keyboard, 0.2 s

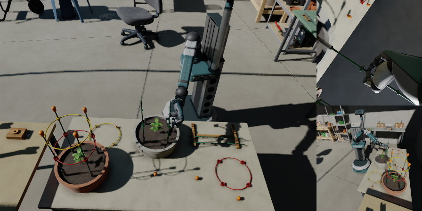R 75 990 822, -77 20 -60, 62 1 -79, 0, tips 18 37 106, 19 54 108, 6 45 63. Base. Camera 1911, 1 71 70, 100 -2 0

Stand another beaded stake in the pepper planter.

> z9 thumb -1 -7 0 index -2 11 0 middle 0 -1 5
